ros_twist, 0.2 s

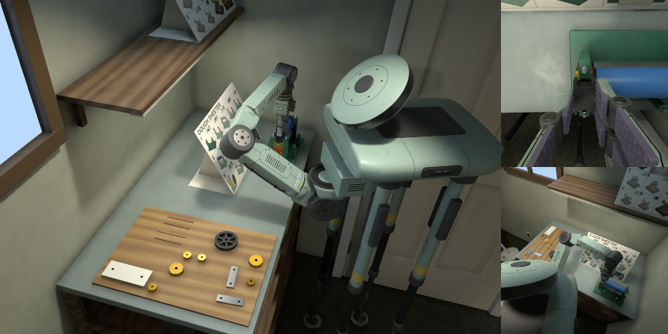R 309 -373 175, 0 0 -100, -43 -90 0, 22. Base. Camera 653 1026 1082, -13 -78 -61, -99 14 3

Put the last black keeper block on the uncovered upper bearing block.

twist: {linear: {x: 0.005, y: 0.000, z: -0.051}, angular: {x: 0.00, y: 0.00, z: 0.00}}
gripper: {position: 0.012}
cmd_vel: {linear: {x: 0.000, y: 0.000}, angular: {z: 0.00}}
